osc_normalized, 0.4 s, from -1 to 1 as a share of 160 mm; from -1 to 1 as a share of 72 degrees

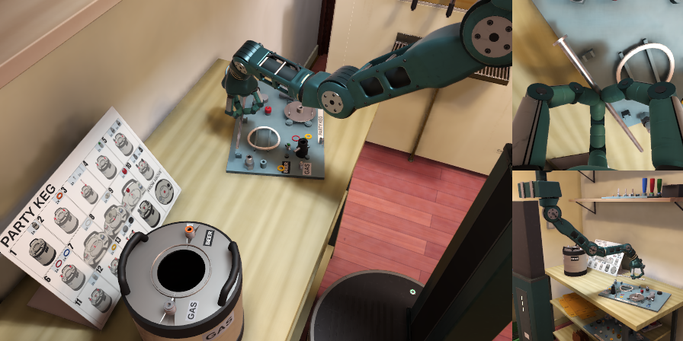R 563 -299 876, 0 -1 -100, -59 81 -1, 2, tips 0 -7 135, 12 7 135, -6 3 136. Base. Camera 321 665 1705, 14 -67 -73, -98 -20 0

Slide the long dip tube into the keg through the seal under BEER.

[0.008, 0.019, 0.044, -0.003, -0.001, 0.007, 0.97, 0.000, 0.000, 0.000, 0.000, 0.000, 0.000, 0.000, 0.000, 0.000, 0.000, 0.000, 0.000]
